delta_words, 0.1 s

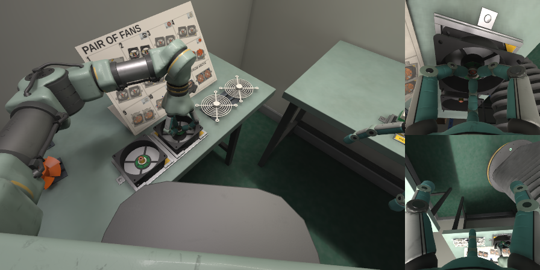R 376 348 169, 0 100 0, -99 0 -15, 142, tips 0 -82 147, 71 41 147, -71 41 147. L -82 508 379, -8 98 -17, 100 8 -1, 19, tips 0 19 132, 16 -9 132, -15 -7 132. Base. Camera 542, 0 82 58, 100 0 0

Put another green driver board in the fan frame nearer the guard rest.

R right 0 tipaway 0 L down 2 near 2 tipaway 5 tipright 2 close 15t500497498i496502497m505503497 B500500500
